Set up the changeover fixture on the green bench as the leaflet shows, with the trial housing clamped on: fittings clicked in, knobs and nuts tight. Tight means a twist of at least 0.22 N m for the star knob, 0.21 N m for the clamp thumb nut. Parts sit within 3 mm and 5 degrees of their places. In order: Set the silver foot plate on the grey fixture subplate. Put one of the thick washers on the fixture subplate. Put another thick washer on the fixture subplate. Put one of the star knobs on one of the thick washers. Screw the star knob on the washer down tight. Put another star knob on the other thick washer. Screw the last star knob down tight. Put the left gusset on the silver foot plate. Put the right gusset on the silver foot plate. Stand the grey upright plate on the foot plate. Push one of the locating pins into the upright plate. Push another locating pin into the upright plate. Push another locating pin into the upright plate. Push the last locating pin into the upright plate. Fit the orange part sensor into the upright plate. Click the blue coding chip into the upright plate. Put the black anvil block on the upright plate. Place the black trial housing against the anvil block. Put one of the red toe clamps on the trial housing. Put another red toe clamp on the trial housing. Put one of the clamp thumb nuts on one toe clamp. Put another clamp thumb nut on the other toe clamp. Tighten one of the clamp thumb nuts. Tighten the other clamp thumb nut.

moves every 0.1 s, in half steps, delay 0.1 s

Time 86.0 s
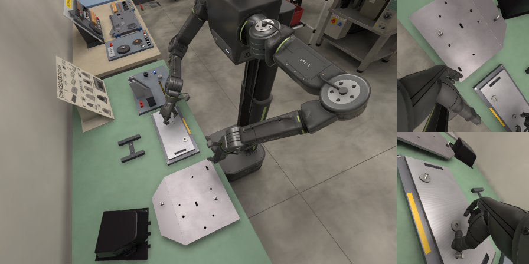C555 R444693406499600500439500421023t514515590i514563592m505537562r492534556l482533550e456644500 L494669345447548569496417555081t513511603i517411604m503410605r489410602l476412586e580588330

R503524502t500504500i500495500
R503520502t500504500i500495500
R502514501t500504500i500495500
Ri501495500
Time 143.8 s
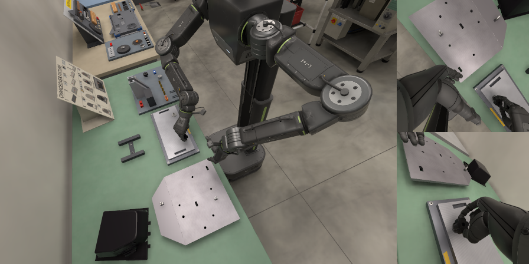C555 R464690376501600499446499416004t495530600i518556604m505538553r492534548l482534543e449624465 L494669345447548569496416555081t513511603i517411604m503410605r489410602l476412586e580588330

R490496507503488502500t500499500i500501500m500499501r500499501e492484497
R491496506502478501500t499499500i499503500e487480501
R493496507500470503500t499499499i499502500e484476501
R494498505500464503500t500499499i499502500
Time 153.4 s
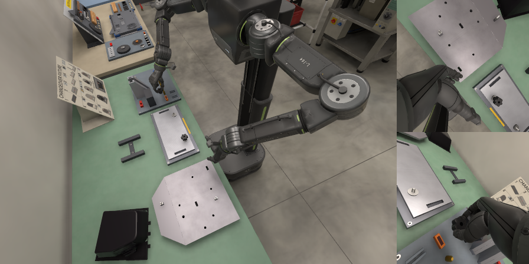C555 R428676448500600500430500429013t513521604i513556605m505538553r492535547l482535543e444605536 L493669345447549569496417555081t513511603i517411604m503410605r489410602l476412586e580588330

R573494380500486500500
R569504389498486499500e476536389
R560520405498488499500e486536399
R545536434t501518495i503482494r500501500e497536424
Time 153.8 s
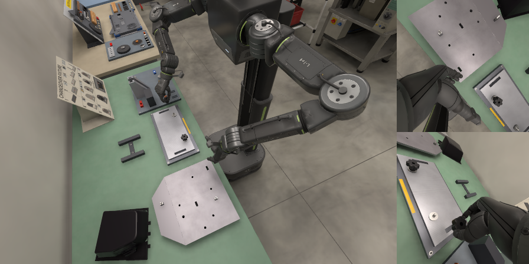C555 R439676428500600500435500424013t513521604i513556605m505538553r492535547l482535543e438611517 L493669345447548569496417555081t513511603i517411604m503410605r489410602l476412586e580588330

R527546462499494502500t502520494i504480493e505534452
R513542485
hold
Rt502517495i500483494
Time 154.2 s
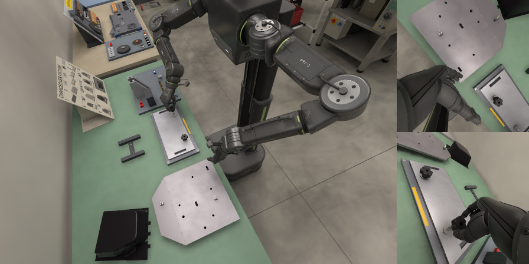C555 R445682419500600500439500421013t512521604i515556606m505538553r492536547l482535543e438617507 L494669345447548569496417555081t513511603i517411604m503410605r489410602l476412586e580588330

Rt502511497i498489496
Rt502509498i498491497
hold
Ri501491498
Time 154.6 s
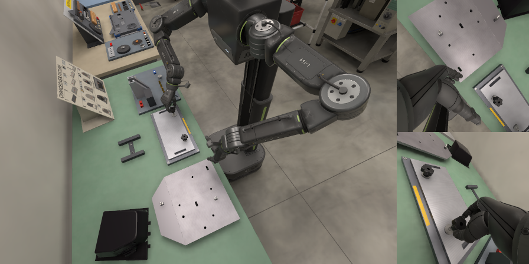C555 R445684419500600500439500421014t513520604i513556605m505538553r492536547l482535543e438617507 L494669345447548569496417555081t513511603i517411604m503410605r489410602l476412586e580588330

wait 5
R502500504
hold
hold
R500498503
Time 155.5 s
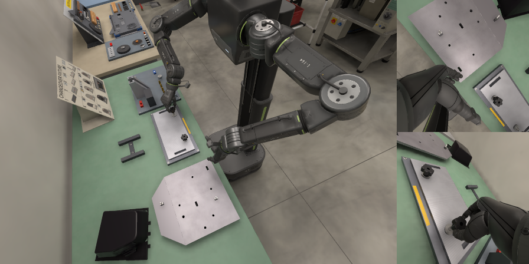C555 R445684419500600500439500421014t513520604i512557605m505538553r492536547l482535543e438618507 L494669345447548569496417555081t513511603i517411604m503410605r489410602l476412586e580588330

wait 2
R500504503t500509498
R502510501502502501500
R503514502
R503514502
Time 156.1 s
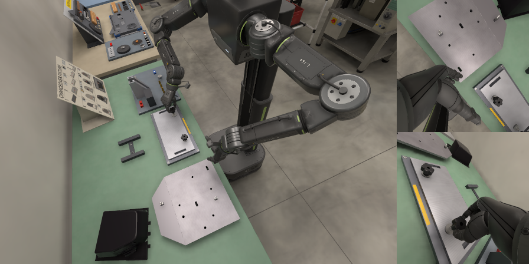C555 R445685419499600500438500421014t513520604i512557605m505538553r492536547l482535543e438618507 L494669345447548569496417555081t513511603i517411604m503410605r489410602l476412586e580588330

R503514502
R502514501
R502516501
R500514503
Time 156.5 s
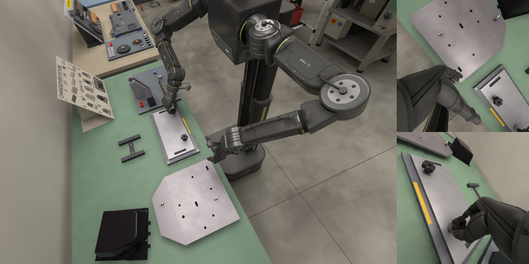C555 R445687419499600501438500421014t513520604i512557605m505538553r492536547l482535543e439619506 L494669345447548569496417555081t513511603i517411604m503410605r489410602l476412586e580588330

R500510503
hold
Rt499510497i502489497
Rt499512497i502487497
